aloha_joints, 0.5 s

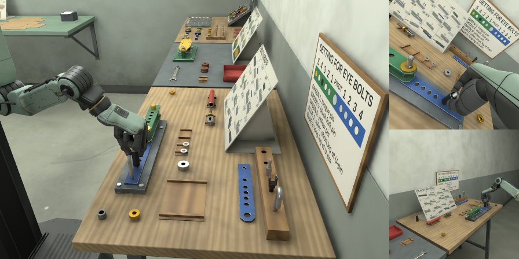R joints 22 -3 118 15 -79 -21, 524 -104 88, 2 1 -100, 100 2 2, 7, tips 19 38 149, 21 74 150, 8 54 76, -13 51 68. Torso joints 760. Base. Camera 793 -877 626, -9 86 -50, 99 10 -1
[0.384, -0.054, 2.057, 0.256, -1.384, -0.372, 0.06, 0.019, 0.038, 0.149, 0.021, 0.074, 0.150, 0.008, 0.054, 0.076, -0.013, 0.051, 0.068, 0.760, 0.000, 0.000, 0.000]

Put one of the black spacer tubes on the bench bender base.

[0.383, -0.062, 2.045, 0.256, -1.360, -0.378, 0.09, 0.019, 0.036, 0.149, 0.021, 0.076, 0.150, 0.008, 0.054, 0.076, -0.013, 0.051, 0.068, 0.760, 0.000, 0.000, 0.000]
